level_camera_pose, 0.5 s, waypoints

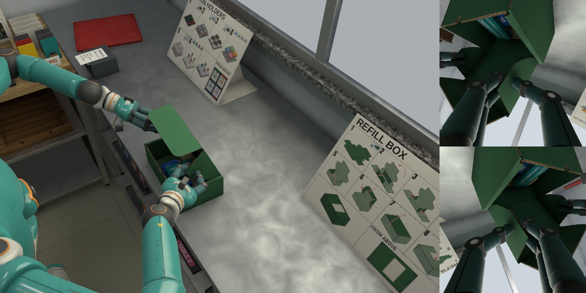R -72 801 678, 28 35 89, -87 -31 40, 0, tips 0 -7 143, 12 8 147, -12 8 148. L -180 799 870, 91 35 -21, 10 31 95, 0, tips 0 7 143, 12 -8 147, -12 -8 147. Base. Camera 948, 0 72 70, 100 0 0
R482700419528535589413469540000t500500500i500500500m500500500 L455700468591535479510531595000t500500500i500500500m500500500 B500500500

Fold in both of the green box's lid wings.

R477710418522520596406478526000t500504499i500494497m500492497 L451710464593520470526522594000t500495498i500507497m500507497
